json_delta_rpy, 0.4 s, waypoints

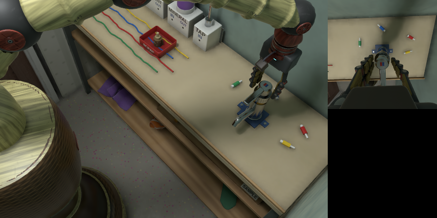R 801 -91 167, 1 0 -100, 38 -93 0, 58. Camera 310 -536 973, 18 50 -85, 94 -35 0

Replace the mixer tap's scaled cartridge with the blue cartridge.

{"arm": {"position": {"x": -1.2, "y": 0.0, "z": 27.5}, "grip": 0.72}}
